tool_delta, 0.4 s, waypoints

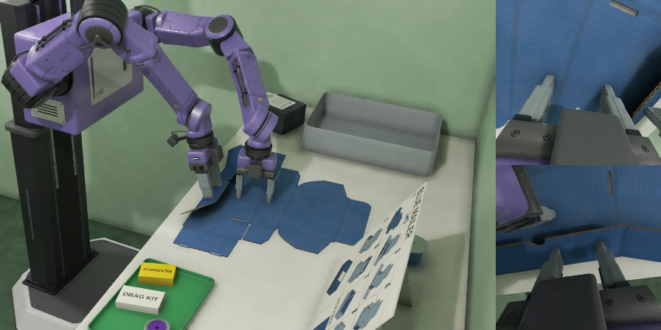R -35 872 1356, 25 97 -8, -31 0 -95, 50. L 77 895 1368, 0 100 0, -99 0 16, 69. Base. Camera 1670, 3 51 86, 100 -7 0

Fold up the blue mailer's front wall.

R459532465511492441500 L501501513500500500501 B500500500
